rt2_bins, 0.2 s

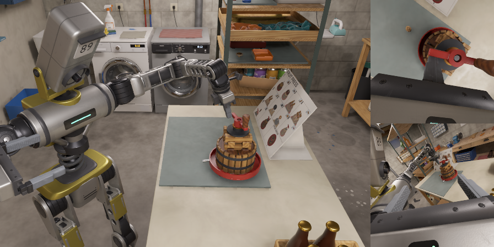R 320 -214 413, 8 99 -7, 96 -9 -25, 110. L 392 473 237, 17 26 -95, 84 -54 0, 0. Base. Camera 915 -430 836, -54 65 -53, 77 64 0

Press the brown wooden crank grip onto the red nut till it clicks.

0 128 128 128 128 128 128 0 128 129 128 128 128 126 255 128 128 128
